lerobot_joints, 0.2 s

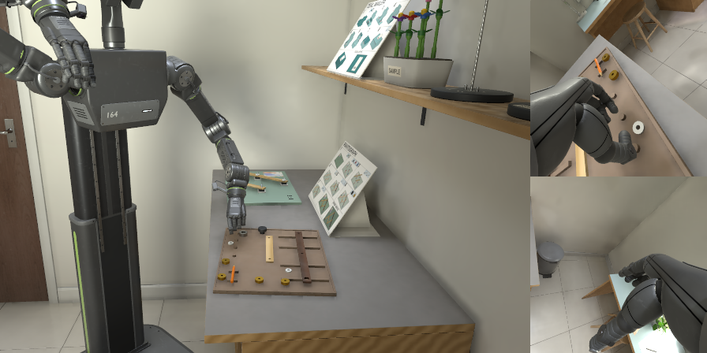R joints -2 122 23 116 -74 62 -140, 455 -306 581, 0 0 -100, 100 0 0, 81, tips 13 -10 103, 18 89 104, 3 90 105, -11 90 102, -24 88 86. L joints -16 45 -23 108 48 -39 -26, 337 219 50, 0 1 -100, -68 73 0, 17, tips 14 -19 91, 14 -59 92, 5 -37 62, -9 -34 55, -18 -33 50. Torso joints 916. Base. Camera 1264 -676 657, -63 72 -30, 75 67 3
{"right_j1.pos": -1.7, "right_j2.pos": 122.5, "right_j3.pos": 23.4, "right_j4.pos": 116.2, "right_j5.pos": -74.4, "right_j6.pos": 62.3, "right_j7.pos": -140.4, "right_grip.pos": 100, "right_thumb_x.pos": 12.5, "right_thumb_y.pos": -10.4, "right_thumb_z.pos": 103.3, "right_index_x.pos": 17.7, "right_index_y.pos": 89.0, "right_index_z.pos": 104.3, "right_middle_x.pos": 3.3, "right_middle_y.pos": 89.6, "right_middle_z.pos": 105.3, "right_ring_x.pos": -10.5, "right_ring_y.pos": 89.9, "right_ring_z.pos": 102.2, "right_little_x.pos": -23.7, "right_little_y.pos": 87.8, "right_little_z.pos": 85.8, "left_j1.pos": -16.1, "left_j2.pos": 45.4, "left_j3.pos": -22.8, "left_j4.pos": 108.3, "left_j5.pos": 48.3, "left_j6.pos": -38.8, "left_j7.pos": -25.7, "left_grip.pos": 21, "left_thumb_x.pos": 14.1, "left_thumb_y.pos": -18.7, "left_thumb_z.pos": 90.6, "left_index_x.pos": 14.0, "left_index_y.pos": -59.4, "left_index_z.pos": 91.6, "left_middle_x.pos": 5.4, "left_middle_y.pos": -36.8, "left_middle_z.pos": 62.3, "left_ring_x.pos": -8.5, "left_ring_y.pos": -33.7, "left_ring_z.pos": 55.3, "left_little_x.pos": -18.2, "left_little_y.pos": -32.7, "left_little_z.pos": 50.0, "t1.pos": 916.0, "forward.pos": 0.0, "left.pos": 0.0, "turn_left.pos": 0.0}

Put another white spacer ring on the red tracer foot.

{"right_j1.pos": -1.6, "right_j2.pos": 122.4, "right_j3.pos": 23.4, "right_j4.pos": 116.3, "right_j5.pos": -74.4, "right_j6.pos": 62.3, "right_j7.pos": -140.4, "right_grip.pos": 100, "right_thumb_x.pos": 12.5, "right_thumb_y.pos": -10.3, "right_thumb_z.pos": 103.3, "right_index_x.pos": 17.8, "right_index_y.pos": 89.0, "right_index_z.pos": 104.3, "right_middle_x.pos": 3.3, "right_middle_y.pos": 89.6, "right_middle_z.pos": 105.3, "right_ring_x.pos": -10.6, "right_ring_y.pos": 89.9, "right_ring_z.pos": 102.2, "right_little_x.pos": -23.7, "right_little_y.pos": 87.8, "right_little_z.pos": 85.8, "left_j1.pos": -14.7, "left_j2.pos": 45.4, "left_j3.pos": -24.4, "left_j4.pos": 106.6, "left_j5.pos": 50.5, "left_j6.pos": -37.8, "left_j7.pos": -28.3, "left_grip.pos": 21, "left_thumb_x.pos": 14.1, "left_thumb_y.pos": -18.5, "left_thumb_z.pos": 90.6, "left_index_x.pos": 14.0, "left_index_y.pos": -59.5, "left_index_z.pos": 91.6, "left_middle_x.pos": 5.5, "left_middle_y.pos": -36.9, "left_middle_z.pos": 61.6, "left_ring_x.pos": -8.6, "left_ring_y.pos": -33.7, "left_ring_z.pos": 55.3, "left_little_x.pos": -17.8, "left_little_y.pos": -32.6, "left_little_z.pos": 49.4, "t1.pos": 916.0, "forward.pos": -0.2, "left.pos": -0.1, "turn_left.pos": 0.0}
